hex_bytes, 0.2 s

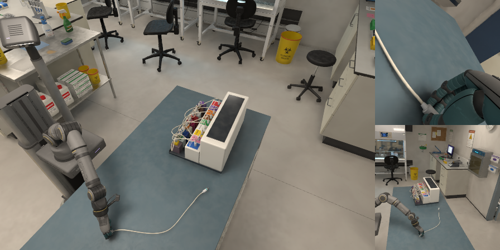R -373 1115 372, 0 100 0, 21 0 -98, 9, tips 13 28 104, 20 50 105, 5 49 105. Base. Camera 1977, -1 72 69, 100 1 0

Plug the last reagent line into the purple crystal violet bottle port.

7FF7FF7C1800800800FFF800800800800800800800800800800800800
